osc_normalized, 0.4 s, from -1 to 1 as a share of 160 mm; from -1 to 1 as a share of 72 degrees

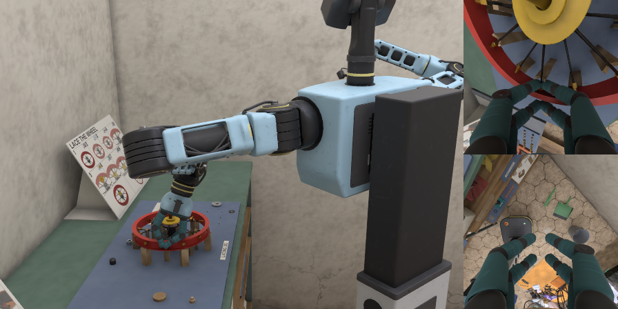R 332 -340 333, 0 0 -100, 1 -100 0, 13, tips 19 -14 131, 19 15 131, -19 15 131, -19 -14 131. L 355 374 87, 2 41 -91, -53 -77 -36, 0, tips 18 8 129, 19 -7 129, -19 -5 129, -19 5 129. Base. Camera -688 904 683, 77 -56 -30, -59 -81 -2

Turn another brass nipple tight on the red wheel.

[0.000, -0.002, -0.001, 0.000, 0.000, 0.000, 0.77, 0.000, 0.000, 0.000, 0.000, 0.000, 0.000, 0.000, 0.000, 0.000, 0.000, 0.000, 0.000, -0.005, -0.020, -0.010, 0.119, -0.126, 0.047, 1.00, 0.003, 0.013, 0.008, 0.000, -0.003, 0.002, 0.000, -0.010, 0.011, 0.000, 0.011, 0.011, 0.000, 0.000, 0.000]
